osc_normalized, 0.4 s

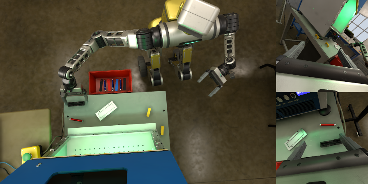R 268 -664 102, 64 -7 -76, -11 -99 0, 110. L 336 90 115, 55 -84 -7, -75 -52 42, 110. Base. Camera 440 -352 1284, -13 4 -99, 20 98 1

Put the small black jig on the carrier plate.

[-0.025, -0.146, -0.227, 0.023, 0.238, -0.014, -1.00, 0.000, 0.000, 0.000, 0.000, 0.000, 0.000, -1.00, 0.000, 0.000, 0.000]
